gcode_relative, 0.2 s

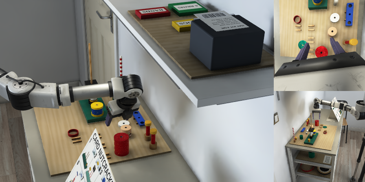R 744 -294 134, -11 50 -86, 98 21 0, 70. Base. Camera 351 -1685 1044, 28 83 -48, 95 -32 -1

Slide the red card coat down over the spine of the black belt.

G91 G1 X1.4 Y-27.3 Z-13.4 A-0.1 B-0.1 C1.3 S70.2
